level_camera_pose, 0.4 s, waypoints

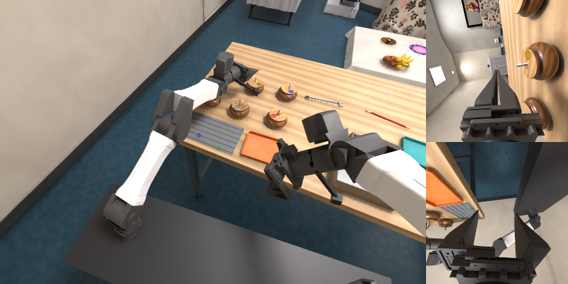R 168 514 212, -61 77 18, -49 -19 -85, 75. L 184 521 727, 66 18 73, -13 98 -13, 1. Camera 1495, 0 83 56, 100 0 0
R542628303439577518451481415075 L546630432566518573487598487001

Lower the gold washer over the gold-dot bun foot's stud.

L547633434567518572487598487000
